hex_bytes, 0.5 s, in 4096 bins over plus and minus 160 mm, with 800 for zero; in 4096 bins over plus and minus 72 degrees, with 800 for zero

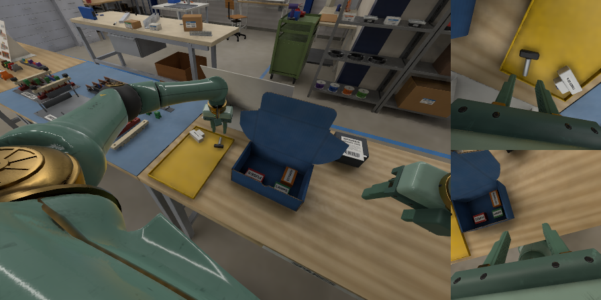R 306 304 140, 9 93 36, 83 13 -55, 60. L -26 491 568, 3 99 13, -98 0 18, 37. Base. Head 36 48. Camera 1424, 0 74 67, 100 0 0

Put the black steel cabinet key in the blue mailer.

80080080080080080074A84D7F48F87FD8007EBA9C800800800800800
